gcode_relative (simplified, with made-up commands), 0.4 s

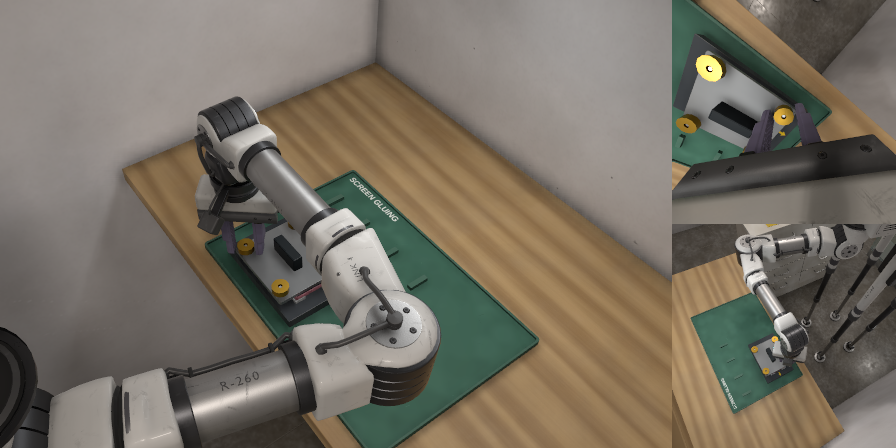R 558 324 52, 0 0 -100, -88 48 0, 32. Base. Camera 399 -345 819, 29 62 -73, 91 -41 1

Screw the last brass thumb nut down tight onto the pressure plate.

G91 G1 X0.0 Y0.1 Z0.0 A-0.2 B-0.1 C3.1 S11.6
